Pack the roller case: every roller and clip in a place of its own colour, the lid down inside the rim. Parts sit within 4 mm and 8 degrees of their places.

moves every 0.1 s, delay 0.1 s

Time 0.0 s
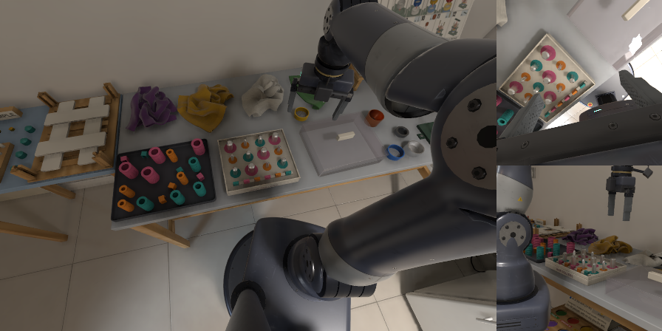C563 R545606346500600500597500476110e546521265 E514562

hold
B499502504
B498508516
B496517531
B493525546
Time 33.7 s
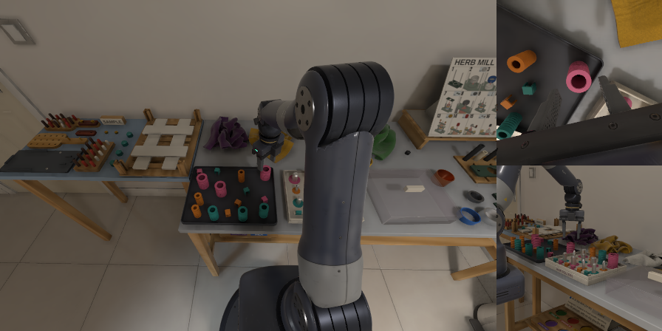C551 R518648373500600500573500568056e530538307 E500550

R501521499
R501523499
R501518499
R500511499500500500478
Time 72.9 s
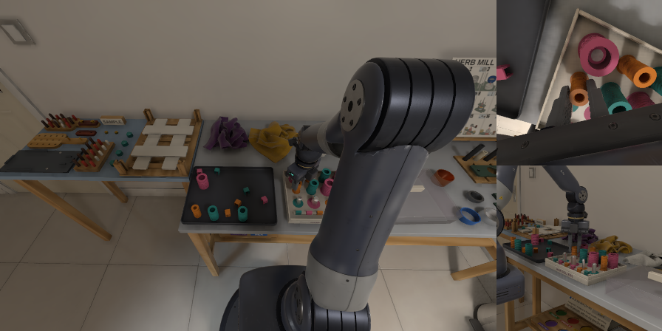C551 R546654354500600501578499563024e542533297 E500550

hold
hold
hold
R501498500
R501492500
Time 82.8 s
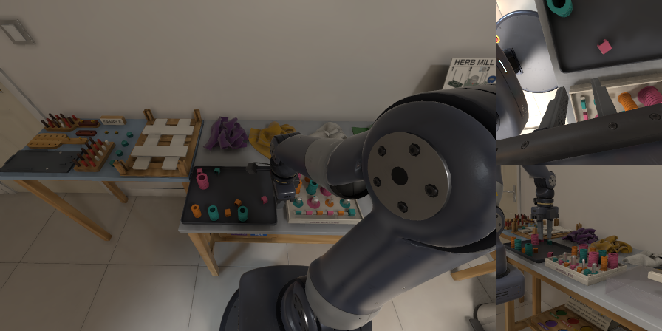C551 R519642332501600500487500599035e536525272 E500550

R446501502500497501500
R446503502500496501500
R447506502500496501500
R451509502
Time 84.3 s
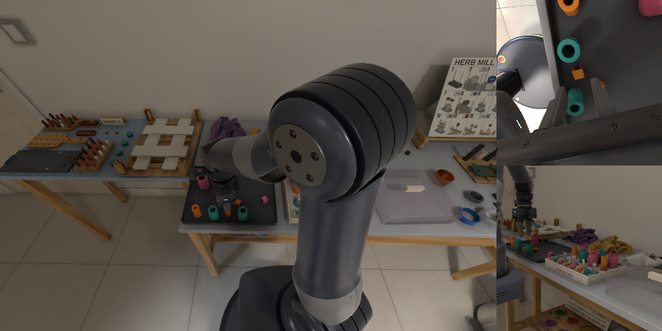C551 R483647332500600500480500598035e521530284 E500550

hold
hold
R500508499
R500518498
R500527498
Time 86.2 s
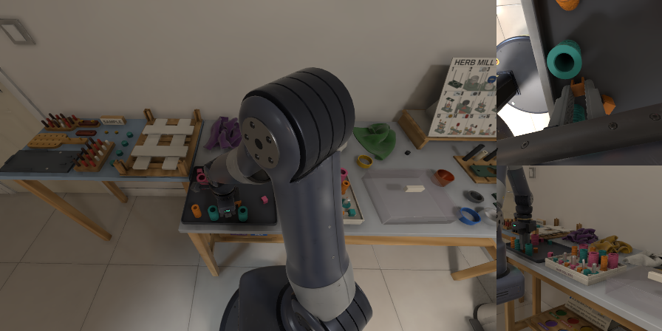C551 R483662332500600501480499598018e514535292 E500550

R501486500
R501471500
R502457499
R512454499499501500500
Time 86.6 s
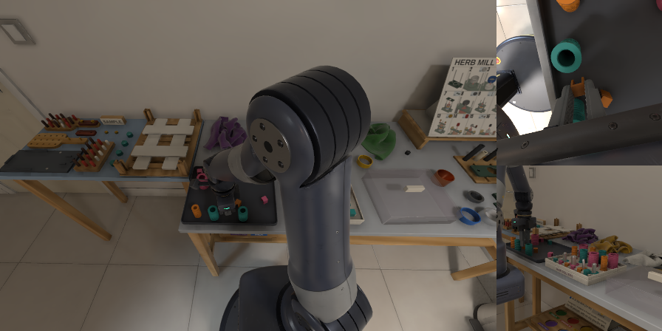C551 R483654332500600501480499598018e519531285 E500550

R529462499499502500500
R543475499500503500500
R552487498500504500500
R556496499500504500500
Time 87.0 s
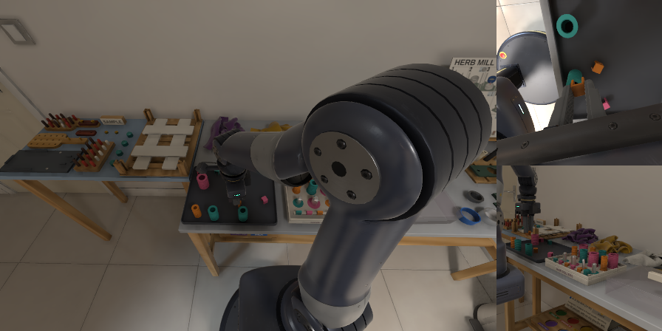C551 R497639332499600501483499599018e531526274 E500550

R557500499500504500500
R558501498500504499500
R558500498500504499500
R557500499500504499500
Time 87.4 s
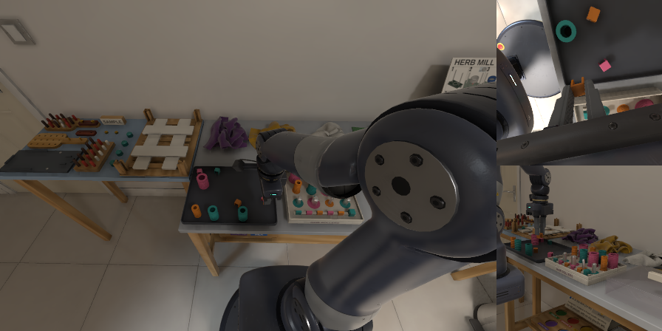C551 R521639331499600501489499599018e538525268 E500550

R558501499500504499500
R557501499500503499500
R558501499500503499500
R557501499500504499500
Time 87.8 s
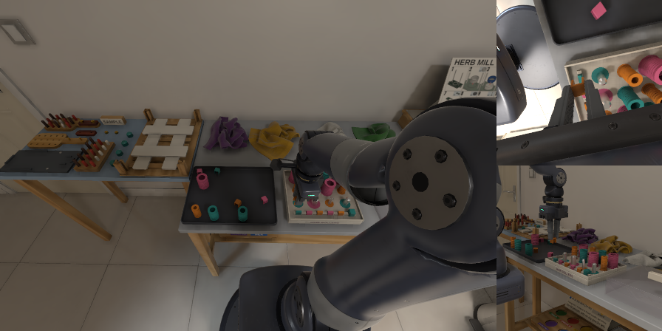C551 R546639331499600501494499600018e541525267 E500550

R558502499500504499500
R556503499500504499500
R553505499499503499500
R545506499499502499500
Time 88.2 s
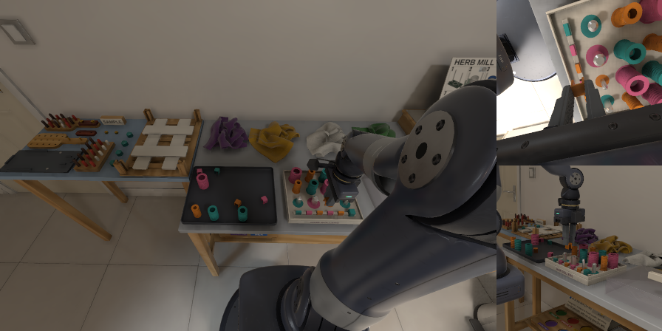C551 R570640330499600501500499600018e546526272 E500550

R530507500
R516506500
R506503500
hold
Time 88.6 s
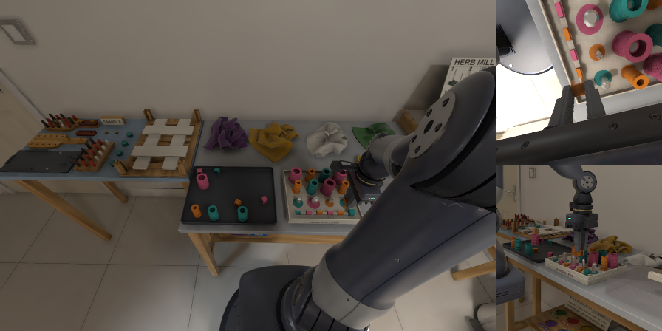C551 R581642330500600500501500600018e549527276 E500550

hold
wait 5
R500508500
R500517500
R500524500500501500500
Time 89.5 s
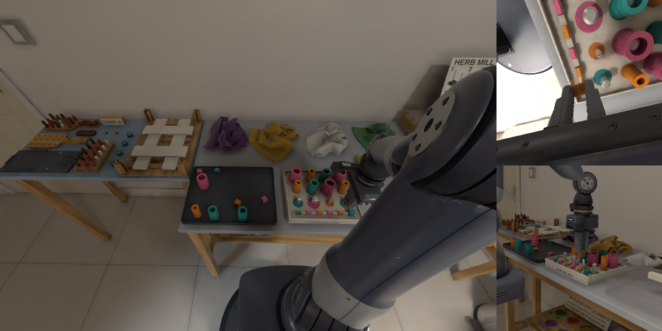C551 R581645330500600500501500600018e551527279 E500550

R500526500
R500522499
R500516499
R500512499
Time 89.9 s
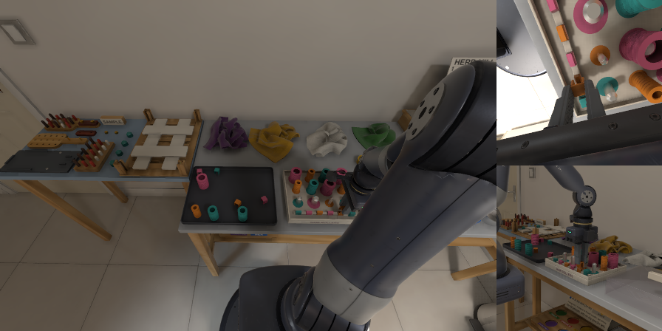C551 R581655330500600500502500600018e554530285 E500550

R500509500
R500505500
hold
hold
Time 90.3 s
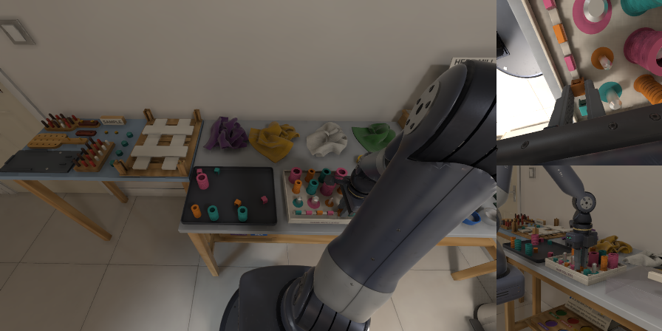C551 R581658330500600500502500600018e556530288 E500550

R500500500500500501510
R500500500500500501509
hold
hold
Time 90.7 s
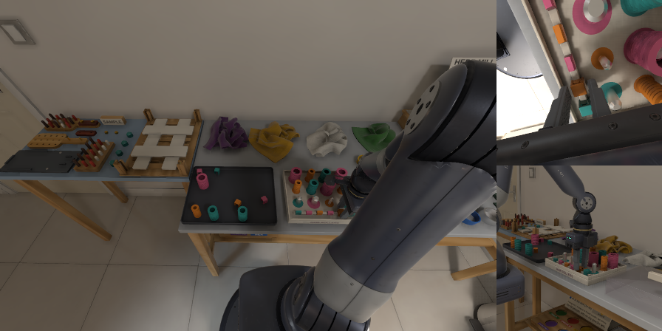C551 R581658330499600500502500600027e556531288 E500550

R500498499
R500492499
R500484500500500500508
R499474501
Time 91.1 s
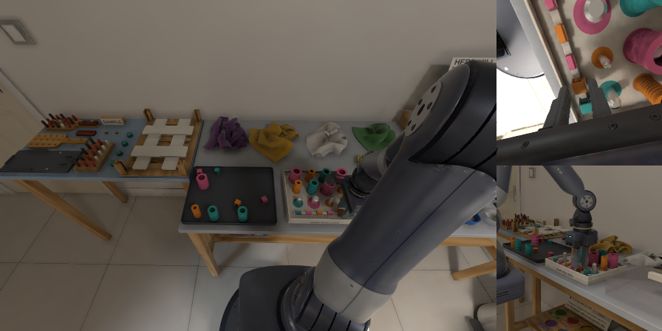C551 R581655330499600500502500600030e554529285 E500550

R495468501500499500500
R481472504500495500500
R465480507500492500500
R455489510500490500500
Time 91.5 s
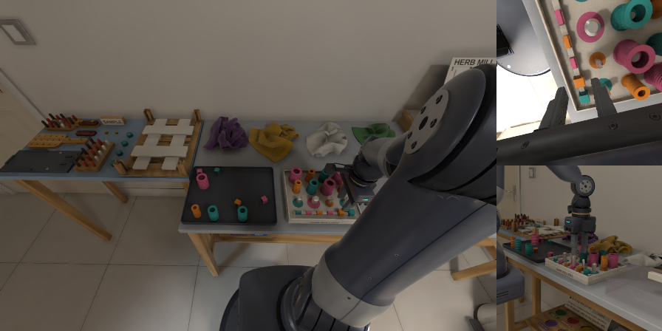C551 R573643332500600500496500600035e547526276 E500550

R451496511500489500500
R450499511500488500500
R450500511501488501500
R451500512501489501500
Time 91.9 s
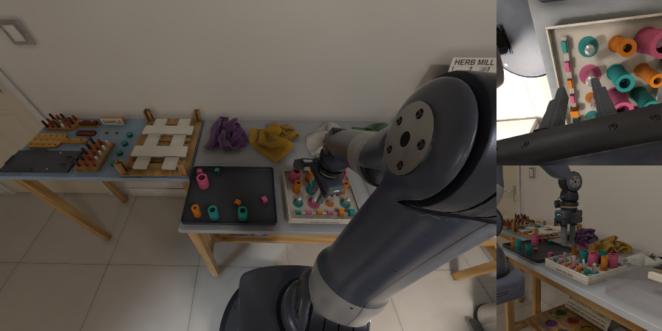C551 R551642337500600501478500598035e542526275 E500550

R450501512500489501500
R450503512500488501500
R451505511500488501500
R453507511500489501500
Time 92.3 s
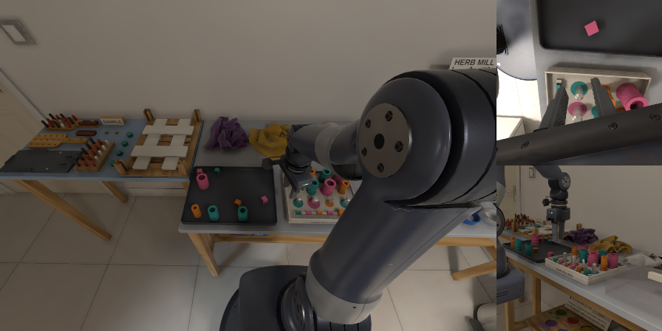C551 R530643342500600500462500592035e537527280 E500550

R459510510500491501500
R472511507500495501500
R483509504
R493505502
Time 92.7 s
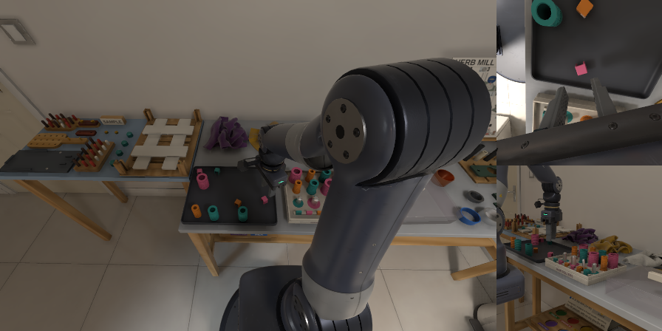C551 R517647345500600500454500589035e532529286 E500550

R498502501501499500500
hold
R501499499500500500500
hold
R501501500
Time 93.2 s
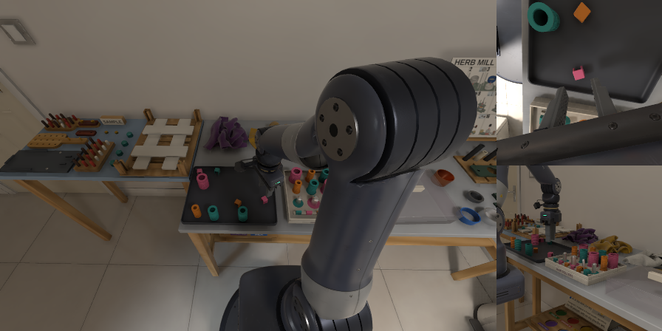C551 R516647345500600501454499589035e532529287 E500550

R501509500
R501518499500499500500
R501527499500498500500
R501531499
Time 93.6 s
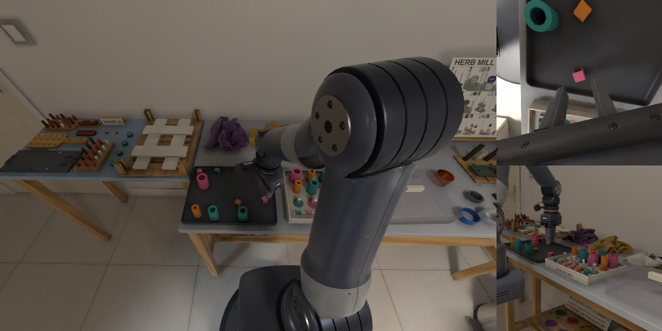C551 R516653345500600501453500588035e530531292 E500550

R500524500
R500515500500500501478
R501507499
hold
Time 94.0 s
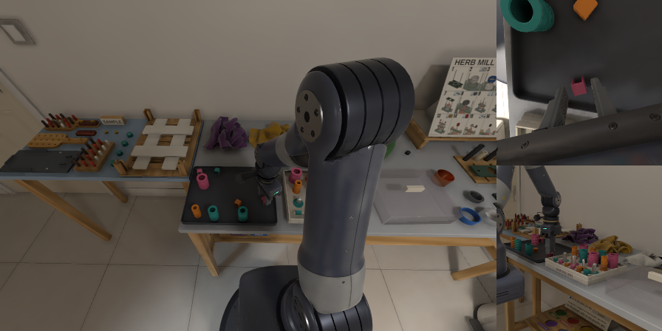C551 R516662345499600500452500588029e529534298 E500550

R501500500
R500500500
hold
R500500499500500500494
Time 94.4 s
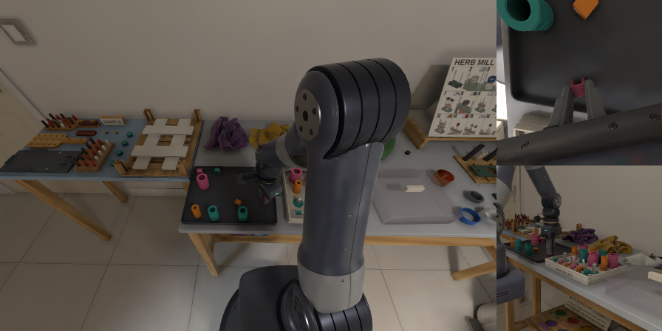C551 R516662345499600500452499588018e529534299 E500550

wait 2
R501490500
R501479500
R501464500
R504455499500501500500
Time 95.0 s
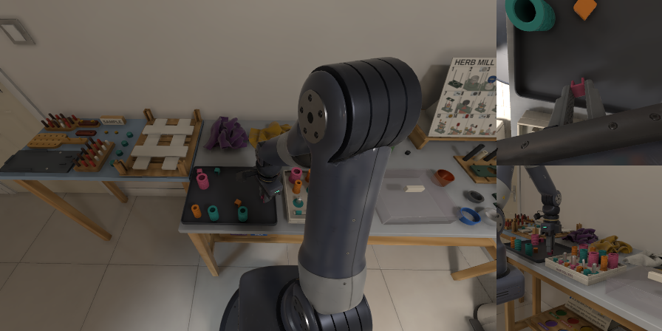C551 R516657345499600500452499588018e531531292 E500550

R516457495500505500500
R529468491500510500500
R541481489500512500500
R550491487500513499500
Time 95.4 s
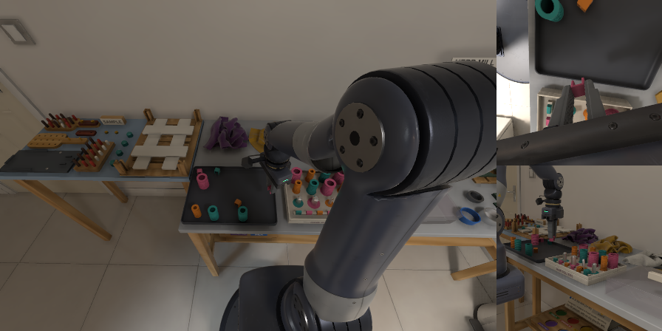C551 R524640343499600501461499592018e537526278 E500550

R555497485500515499500
R554500485499515499500
R553502486499514499500
R553503486500514499500
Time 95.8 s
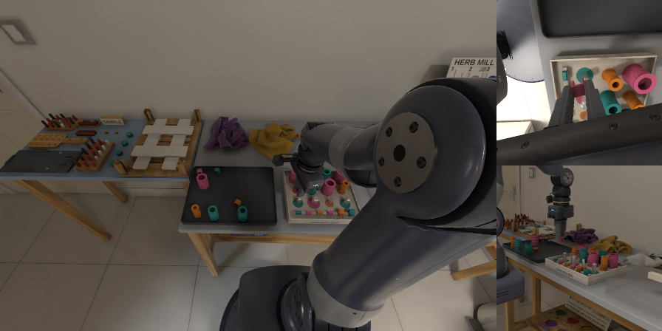C551 R547639337499600500482500598018e541525272 E500550

R551504486500513499500
R547505487500512500500
R534506491500508500500
R521506495500504499500
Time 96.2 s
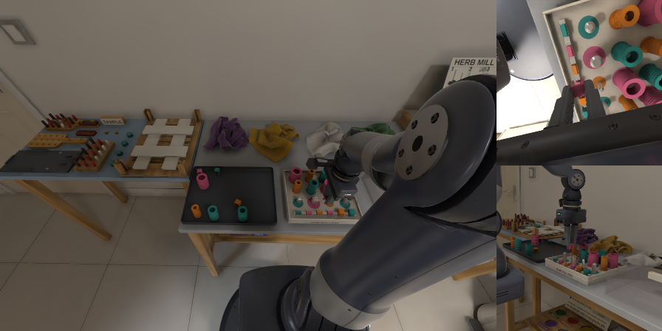C551 R568641331499600501500499600018e545526272 E500550

R511505498
R504502499
hold
hold
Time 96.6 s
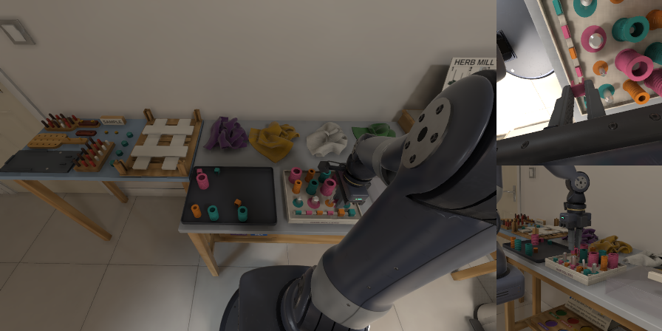C551 R572642330500600501502499600018e546526274 E500550

R499508500
R499517500
R499524500
R500527500
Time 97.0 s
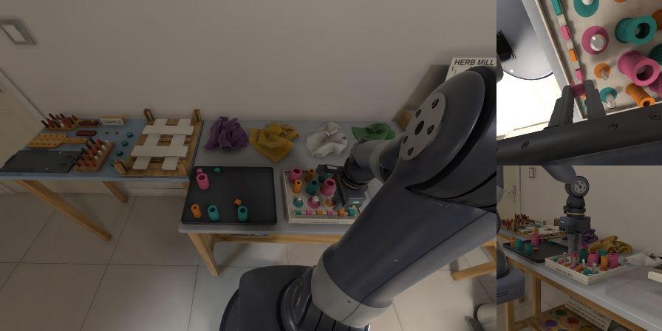C551 R572648330500600501502499600018e548527278 E500550

R500523500
R500515500
R500511500
R500509500
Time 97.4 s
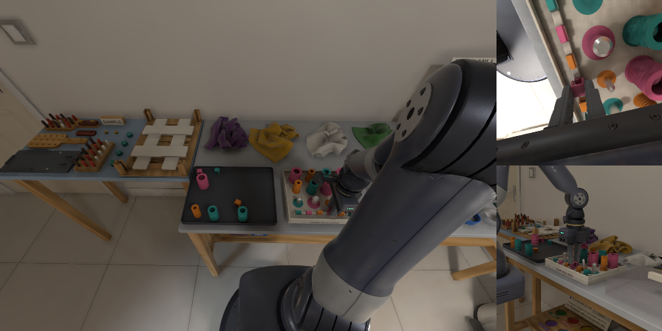C551 R572656330500600501502499600018e551529285 E500550

R500506499
hold
hold
hold
R500499500500500500510
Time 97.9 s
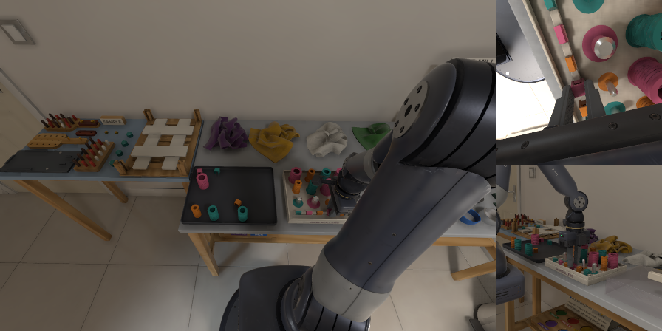C551 R572658330500600501502499600018e552529286 E500550

R500500500500500500509
hold
hold
R500495500
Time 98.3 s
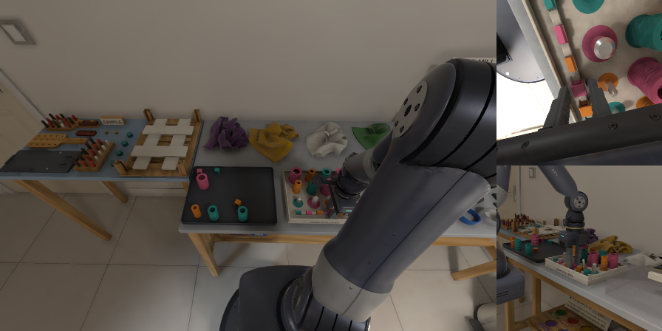C551 R571658330500600501502499600027e552529286 E500550

R500487500
R500477500500499500508
R498469500
R488469501500496500500
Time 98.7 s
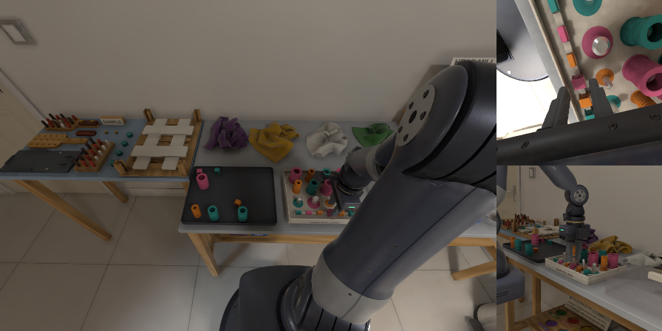C551 R571649330500600501501499600035e548527279 E500550

R473477503500490500500
R461486506500485500500
R457494506500483500500
R455498506500481500500
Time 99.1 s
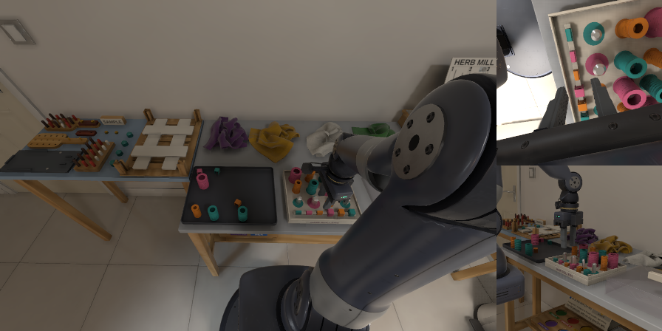C551 R556642332500600501482499598035e542525272 E500550

R455500506500481501500
R455500506500481501500
R455500506500481501500
R455500507500482501500
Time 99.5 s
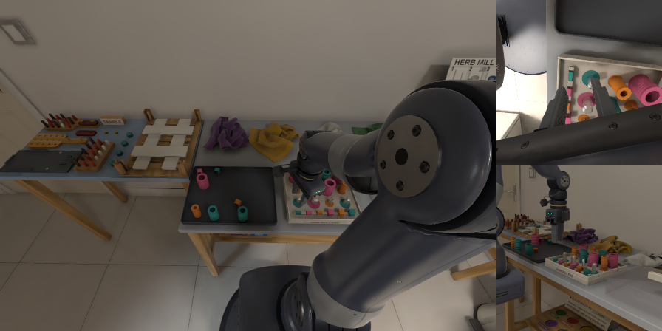C551 R537642335500600501455500589035e539525273 E500550

R455501507500482500500
R454501507500481500500
R455501506500481501500
R454502507500481501500
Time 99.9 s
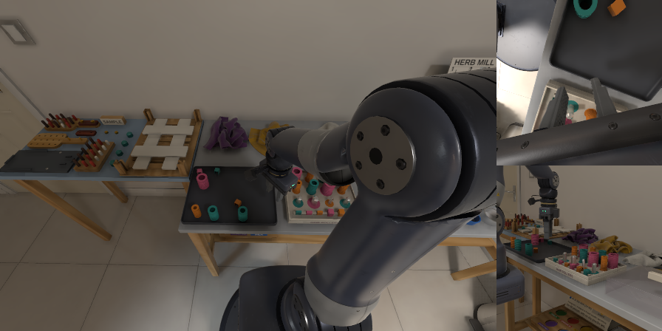C551 R517642338501600501432500574035e534526277 E500550

R455503507500482501500
R457506506500483501500
R458509506500483501500
R466510505500487500500
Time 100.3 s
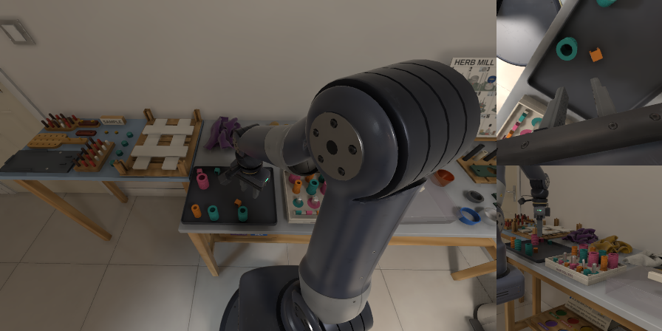C551 R498644341500600500415500553035e527529284 E500550

R478509503500493500500
R489507502500498501500
R496503501
hold
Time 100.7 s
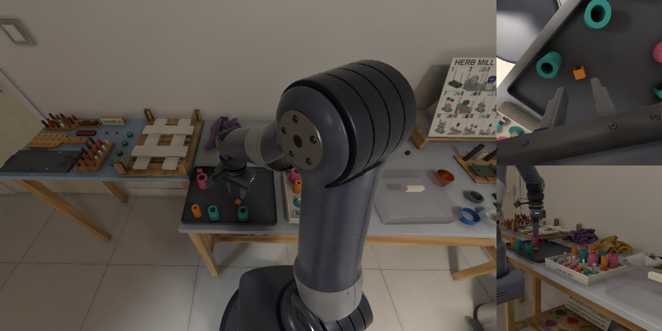C551 R491647342500600500412500548035e523531288 E500550

hold
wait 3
R502499499
hold
hold
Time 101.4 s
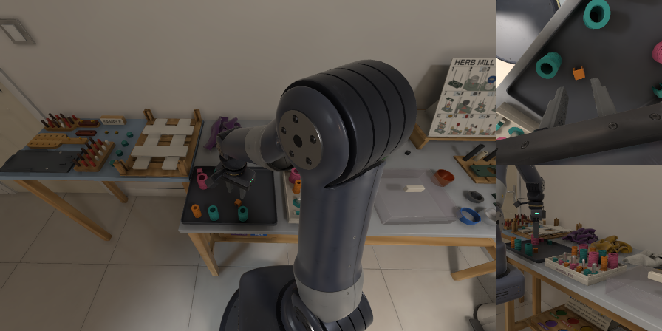C551 R492647342500600500412500548035e523531288 E500550

hold
R501509499
R501519499
R501528500
R501531500
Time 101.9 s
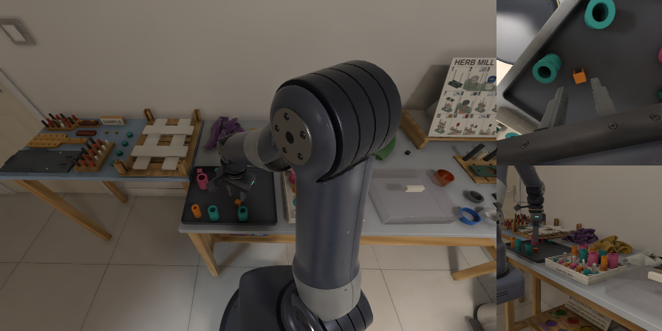C551 R492655341500600500412500548035e520533292 E500550

R501525500
R501515499500500500478
R501507499
hold
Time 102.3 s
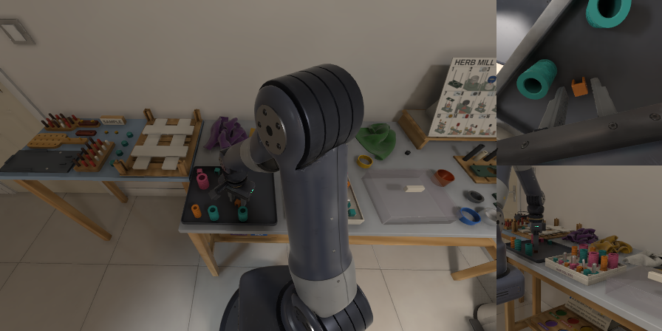C551 R492663341500600500412500548027e517536297 E500550

hold
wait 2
R500500500500500500494
hold
hold
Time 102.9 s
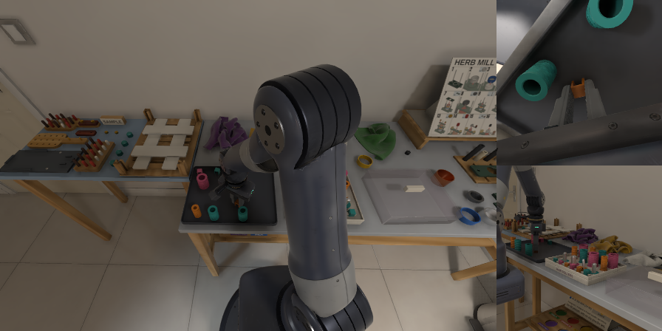C551 R492663342500600500412500548018e517536298 E500550

hold
R501491499
R501481499
R501467500
R503457500500502500500
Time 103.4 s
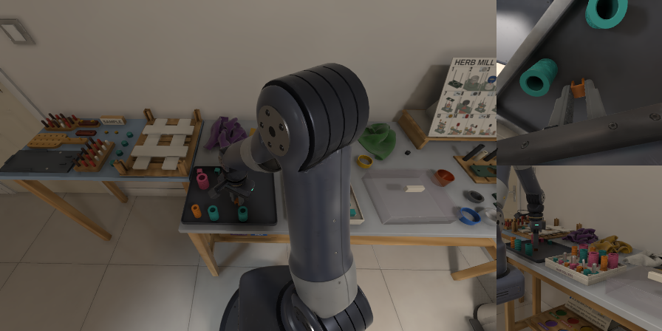C551 R492657341500600500412500548018e520533292 E500550

R512457498500507500500
R523465496500512500500
R533478494500516500500
R538489493500518500500
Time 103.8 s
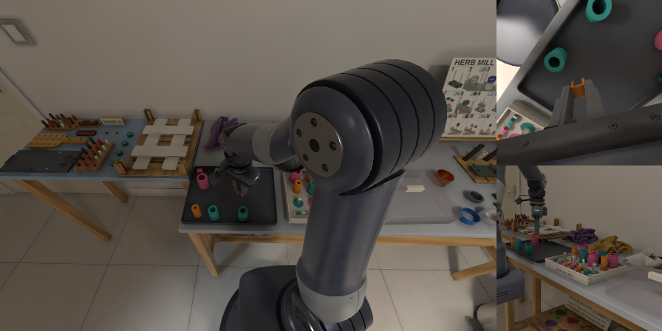C551 R498641341500600500419500559018e529528281 E500550

R542495493500519500500
R543498493500519500500
R542500493500518500500
R541500493500518499500
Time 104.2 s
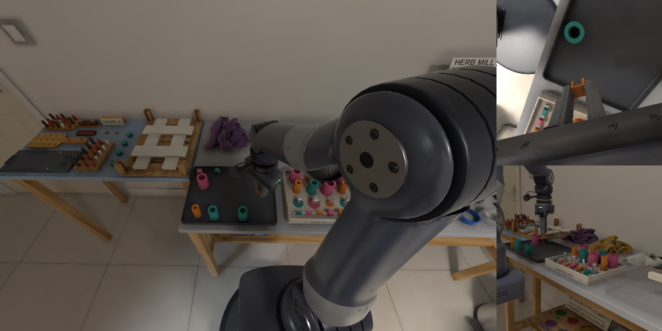C551 R516639338499600500439499579018e536526274 E500550

R542500493500518499500
R542500494500518499500
R542500494500518500500
R542500493500519500500
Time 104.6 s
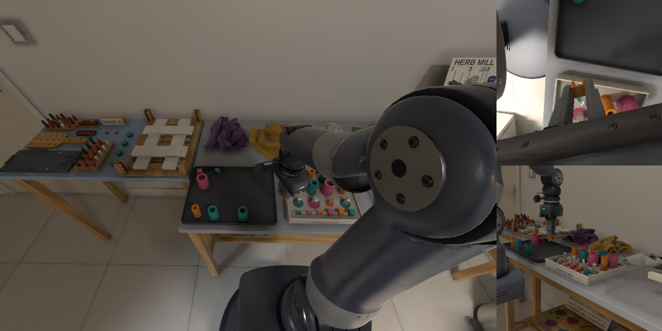C551 R534639335499600501462499593018e539525270 E500550

R541501493500518499500
R541502494500518499500
R541504494500517499500
R538505494500515499500
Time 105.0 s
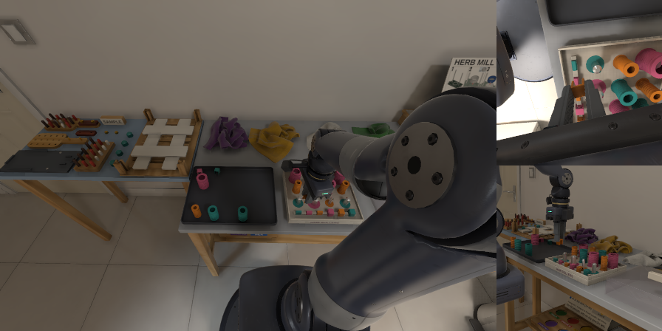C551 R552640332499600501489499599018e541525269 E500550

R530505495500510500500
R519505497500505500500
R509503499
hold
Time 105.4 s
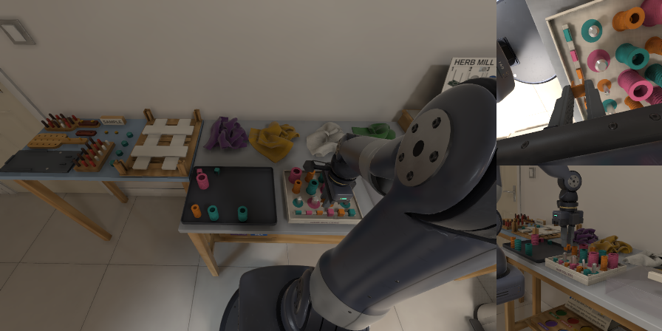C551 R563642330499600501502499600018e543525271 E500550

hold
hold
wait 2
R499500501
hold
